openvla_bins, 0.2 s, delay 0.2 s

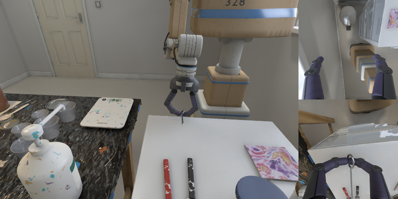R 109 59 582, -5 93 36, 96 15 -24, 0, tips 0 -8 130, 0 6 131. L 652 -114 383, 1 87 49, -99 -4 10, 126, tips 0 75 146, 0 -74 147. Camera 514, -1 -87 -49

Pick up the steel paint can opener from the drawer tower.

116 120 136 110 89 142 0 128 128 128 128 128 128 128 128 128 128 128 128 255 128 128 128 128 128 128
